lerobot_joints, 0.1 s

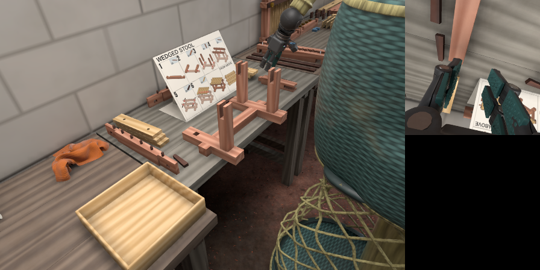R joints 145 34 15 133 -113 -29 -94, 625 -238 926, 40 6 -91, -15 99 0, 45. Torso joints 619. Base. Camera -181 743 1438, 67 -46 -59, -62 -78 -10
{"j1.pos": 145.2, "j2.pos": 33.6, "j3.pos": 14.8, "j4.pos": 133.4, "j5.pos": -112.6, "j6.pos": -28.7, "j7.pos": -93.9, "grip.pos": 40, "t1.pos": 619.3, "forward.pos": 0.0, "left.pos": 0.0, "turn_left.pos": 0.0}

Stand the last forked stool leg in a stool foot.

{"j1.pos": 140.8, "j2.pos": 41.7, "j3.pos": 15.5, "j4.pos": 133.9, "j5.pos": -129.6, "j6.pos": -34.1, "j7.pos": -86.4, "grip.pos": 40, "t1.pos": 619.3, "forward.pos": 0.0, "left.pos": 0.0, "turn_left.pos": 0.0}
